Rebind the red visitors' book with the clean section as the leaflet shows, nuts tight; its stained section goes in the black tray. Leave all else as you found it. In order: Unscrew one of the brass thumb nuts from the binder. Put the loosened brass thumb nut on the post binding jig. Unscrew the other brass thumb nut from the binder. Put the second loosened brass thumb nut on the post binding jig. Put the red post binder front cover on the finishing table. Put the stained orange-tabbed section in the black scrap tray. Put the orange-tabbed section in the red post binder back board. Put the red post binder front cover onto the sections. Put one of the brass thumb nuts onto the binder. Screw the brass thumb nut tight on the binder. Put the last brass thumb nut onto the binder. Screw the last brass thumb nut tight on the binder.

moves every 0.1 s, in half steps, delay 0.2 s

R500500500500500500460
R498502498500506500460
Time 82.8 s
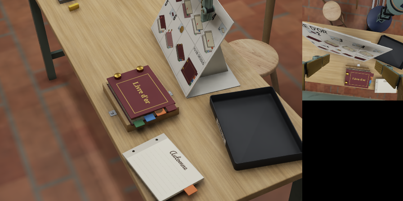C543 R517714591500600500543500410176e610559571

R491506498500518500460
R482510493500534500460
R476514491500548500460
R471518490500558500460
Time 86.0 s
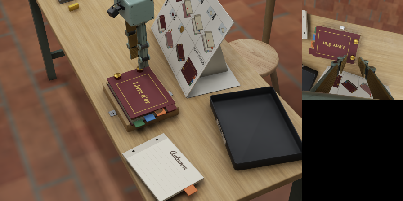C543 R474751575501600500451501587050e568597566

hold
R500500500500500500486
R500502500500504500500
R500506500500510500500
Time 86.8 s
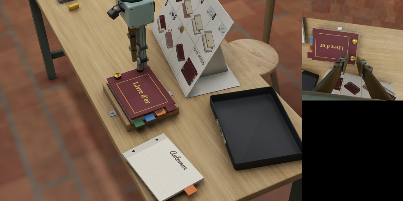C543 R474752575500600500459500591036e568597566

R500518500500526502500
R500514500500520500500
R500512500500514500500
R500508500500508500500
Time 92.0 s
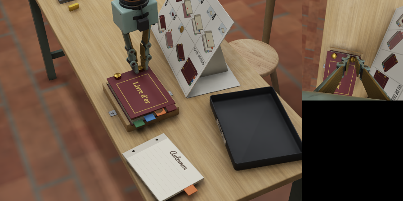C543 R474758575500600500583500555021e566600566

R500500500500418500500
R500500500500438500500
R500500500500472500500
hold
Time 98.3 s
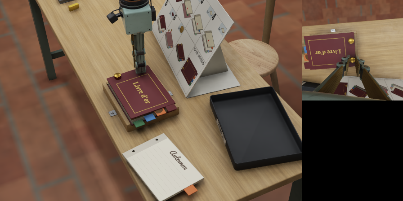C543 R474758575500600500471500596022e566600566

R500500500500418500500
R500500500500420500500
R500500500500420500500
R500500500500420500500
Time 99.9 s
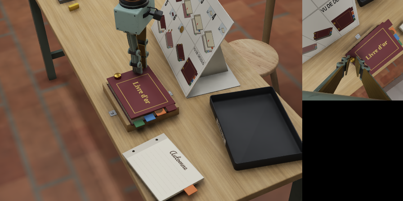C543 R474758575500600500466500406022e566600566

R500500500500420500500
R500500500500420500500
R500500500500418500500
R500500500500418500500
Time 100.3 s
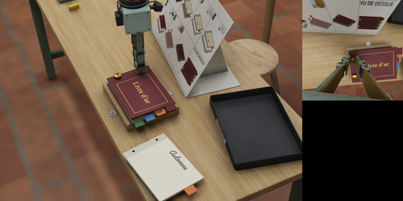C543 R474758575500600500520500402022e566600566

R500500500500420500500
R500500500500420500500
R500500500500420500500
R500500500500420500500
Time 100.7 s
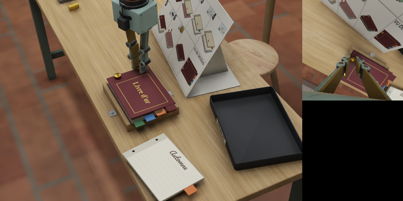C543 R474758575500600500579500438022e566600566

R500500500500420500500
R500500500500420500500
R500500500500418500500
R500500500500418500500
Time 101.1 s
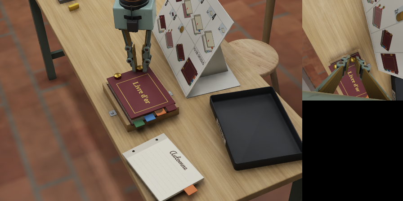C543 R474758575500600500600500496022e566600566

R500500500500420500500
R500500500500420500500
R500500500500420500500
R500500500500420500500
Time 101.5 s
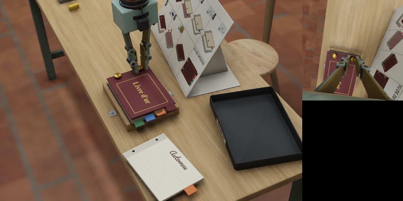C543 R474758575500600500583500555022e566600566

R500500500500424500500
R500500500500454500500
R500500500500486500500
R500500500500498500500
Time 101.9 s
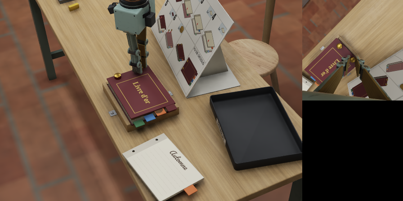C543 R474758575500600500537500593022e566600566

hold
R500500500500500500510
hold
hold
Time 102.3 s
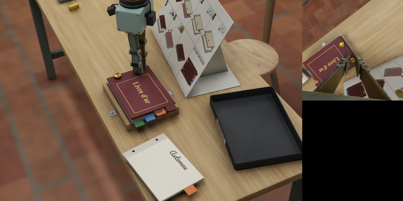C543 R474758575500600500531500595022e566600566

hold
R500500500500506500500
R500500500500534500500
R500500500500566500500
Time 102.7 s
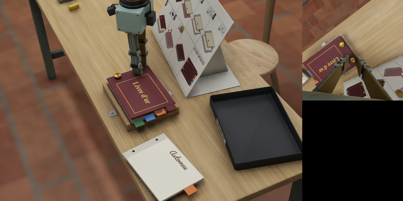C543 R474758575500600500531500595032e566600566

R500500500500580500500
R500500500500582500500
R500500500500580500500
R500500500500580500500
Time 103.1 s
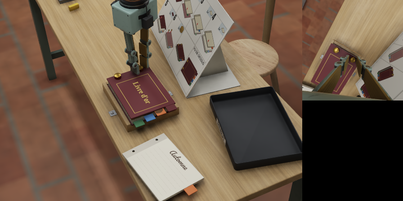C543 R474758575500600500572500569032e566600566

R500500500500580500500
R500500500500580500500
R500500500500582500500
R500500500500582500500
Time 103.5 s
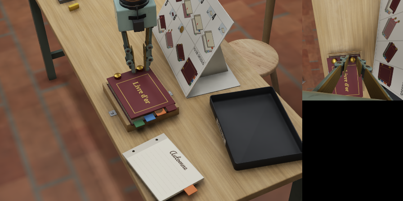C543 R474758575500600500599500514032e566600566

R500500500500580500500
R500500500500580500500
R500500500500580500500
R500500500500580500500
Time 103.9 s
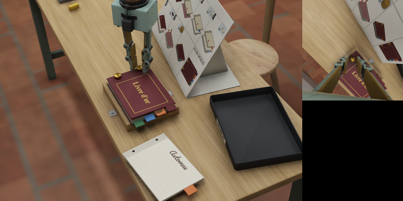C543 R474758575500600500592500460032e566600566

R500500500500580500500
R500500500500580500500
R500500500500580500500
R500500500500580500500
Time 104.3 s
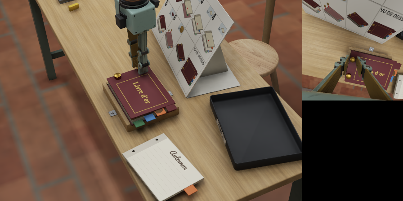C543 R474758575500600500544500410032e566600566

R500500500500580500500
R500502500500582500500
R500502500500582500500
R500500498500580500500
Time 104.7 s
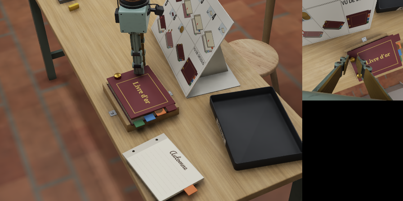C543 R474758575500600500483500401032e566600566

R500498500498580500500
R500500500500580500500
R500500500500580500500
R500500498500580500500
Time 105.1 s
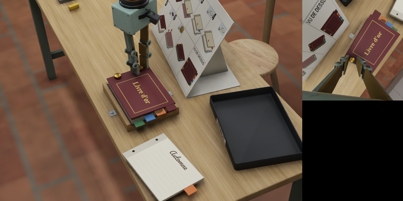C543 R474758575500600500429500430032e566600566

R500500502500580500500
R500500500500580500500
R500500500500580500500
R500500500500580500500
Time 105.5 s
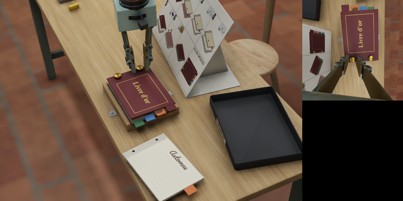C543 R474758575500600500403500477032e566600566

R500500500500582500500
R500500500500582500500
R500500500500580500500
R500500500500580500500
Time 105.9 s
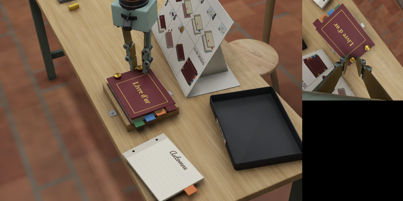C543 R474758575500600500408500539032e566600566

R500500500500580500500
R500500500500580500500
R500500500500580500500
R500500500500562500500
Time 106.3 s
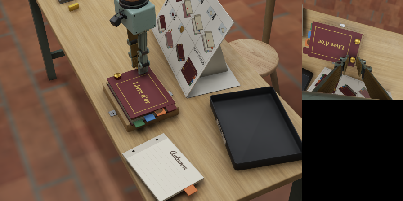C543 R474758575500600500454500589032e566600566

R500500500500530500500
hold
hold
hold
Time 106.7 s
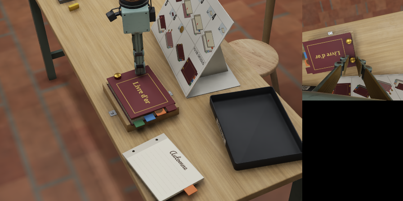C543 R474758575500600500490500599032e566600566

R500500500500498500478
hold
hold
hold
hold
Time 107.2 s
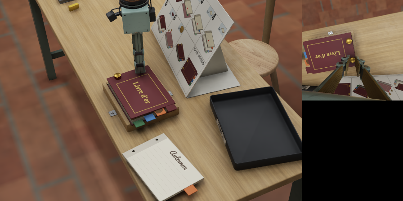C543 R474758575500600500489500599023e566600566

hold
R500500500500482500500
R500500500500448502500
R500500500500426502500
R500500500500420500500
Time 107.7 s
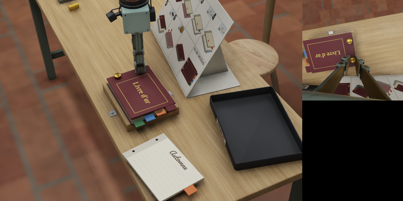C543 R474758575500600500487500599022e566600566

R500500500502420498500
R500500500502420500500
R500500500500420500500
R500500500498420500500
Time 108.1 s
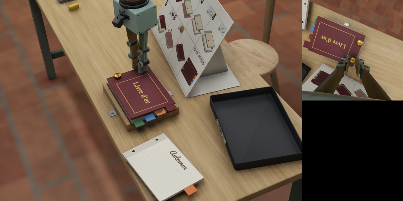C543 R474758575500600500431500572022e566600566

R500500500500418500500
R500500500500418500500
R500500500500420500500
R500500500500420500500
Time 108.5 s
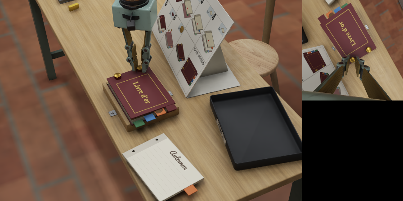C543 R474758575500600500402500518022e566600566

R500500500500420502500
R500500500500420502500
R500500500500420500500
R500500500500420500500
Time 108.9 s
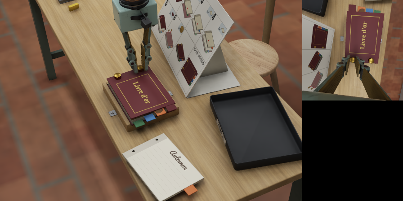C543 R474758575500600500410500457022e566600566

R500500500500418500500
R500500500500418500500
R500500500500420500500
R500500500500420500500
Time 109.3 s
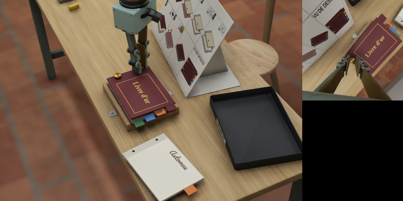C543 R474758575500600500452500412022e566600566

R500500500500420500500
R500500500500420502500
R500500500500418502500
R500500500500418500500
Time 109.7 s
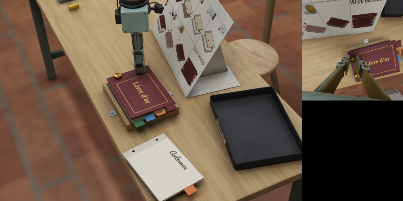C543 R474758575500600500504500400021e566600566

R500500500502420500500
R500500500502420500500
R500500500500420500500
R500500500500420500500
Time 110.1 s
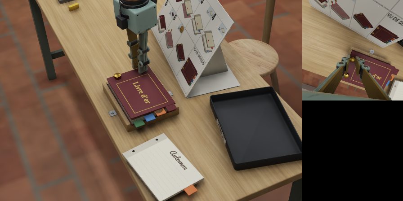C543 R474758575500600500568500427022e566600566

R500500500500418500500
R500500500500418500500
R500500500500420500500
R500500500500420500500
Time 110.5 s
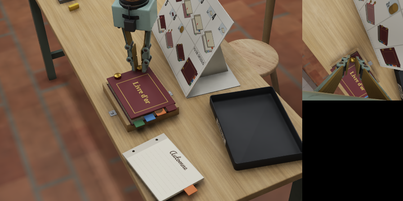C543 R474758575500600500596500473021e566600566

R500500500500420500500
R500500500500420500500
R500500500500418500500
R500500500500418500500
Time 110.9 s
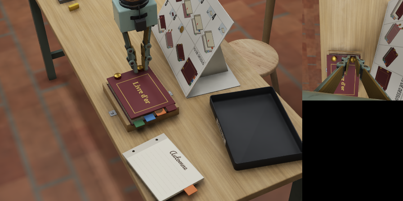C543 R474758575500600500591500541021e566600566

R500500500500420500500
R500500500500426500500
R500500500500454500500
hold
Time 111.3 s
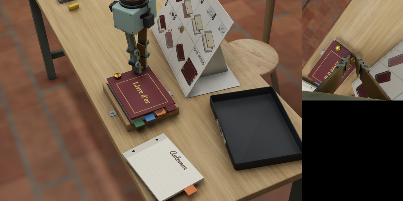C543 R474758575500600500556500583021e566600566

R500500500500498500500
hold
hold
R500500500500500500510
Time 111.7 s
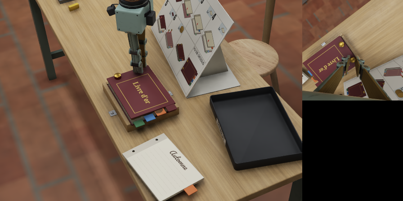C543 R474758575500600500530500595021e566600566

hold
hold
hold
R500500500500506500500
R500500500500536500500
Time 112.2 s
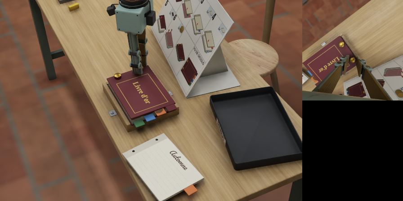C543 R474758575500600500530500595032e566600566

R500500500500566500500
R500500500500578500500
R500500500500580500500
R500500500500582500500
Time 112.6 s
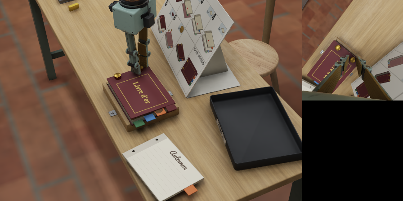C543 R474758575500600500561500580032e566600566

R500500500500582500500
R500500500500580500500
R500500500500580500500
R500500500500580500500
